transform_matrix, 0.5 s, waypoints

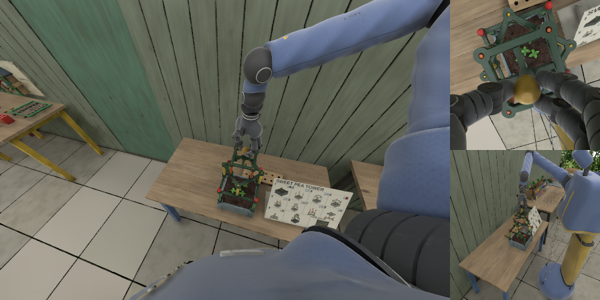R 550 -217 522, 1 -1 -100, -80 -60 0, 20, tips 0 -22 176, 15 20 178, -15 20 178. Base. Camera 131 -24 1041, 63 -15 -76, -23 -97 0
matrix: 0.603 -0.798 0.008 0.550 -0.798 -0.603 -0.006 -0.217 0.009 -0.003 -1.000 0.522; gripper: 0.020; thumb: 0.000 -0.022 0.176; index: 0.015 0.020 0.178; middle: -0.015 0.020 0.178
base: 0.000 0.000 0.000

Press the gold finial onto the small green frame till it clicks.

matrix: 0.603 -0.798 0.003 0.549 -0.798 -0.603 -0.003 -0.217 0.004 -0.001 -1.000 0.518; gripper: 0.006; thumb: 0.000 -0.005 0.169; index: 0.015 0.006 0.173; middle: -0.015 0.006 0.173
